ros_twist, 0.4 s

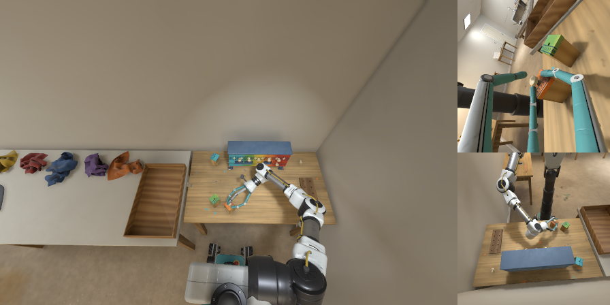R 396 23 909, -59 72 -35, 22 -28 -94, 35, tips 0 -24 199, 22 11 200, -21 10 200. Base. Camera 46 -2 2039, 54 4 -84, 8 -100 0

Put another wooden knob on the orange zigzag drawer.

twist: {linear: {x: 0.009, y: -0.013, z: 0.012}, angular: {x: -0.01, y: -0.02, z: 0.00}}
gripper: {position: 0.040}
thumb: {thumb_x: 0.000, thumb_y: 0.000, thumb_z: 0.000}
index: {index_x: -0.003, index_y: 0.004, index_z: 0.000}
middle: {middle_x: 0.000, middle_y: 0.000, middle_z: 0.000}
cmd_vel: {linear: {x: 0.000, y: 0.000}, angular: {z: 0.000}}
